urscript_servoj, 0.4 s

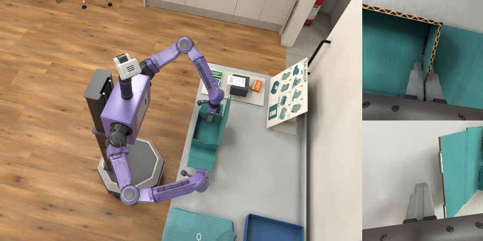R joints 71 61 117 92 -38 -103 60, 531 -244 49, -2 53 -84, -3 84 54, 0. L joints 131 32 40 99 -29 -66 59, 517 150 22, 0 -19 -98, -4 98 -19, 7. Torso joints 663. Base. Camera 480 -900 1630, -7 52 -85, 97 24 7
servoj([1.2454, 1.0569, 2.0381, 1.6017, -0.6580, -1.8044, 1.0449]) # right
rq_move(255) # right
servoj([2.2896, 0.5616, 0.6908, 1.7331, -0.5057, -1.1523, 1.0260]) # left
rq_move(237) # left
set_torso([0.663])
set_base([0.000, 0.000, 0.0000])

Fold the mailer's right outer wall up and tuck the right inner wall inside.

servoj([1.2962, 0.9937, 2.0272, 1.6343, -0.6469, -1.7695, 1.1327]) # right
rq_move(217) # right
servoj([2.3041, 0.4997, 0.6741, 1.7280, -0.5187, -1.1647, 1.0728]) # left
rq_move(254) # left
set_torso([0.664])
set_base([0.000, 0.000, 0.0001])
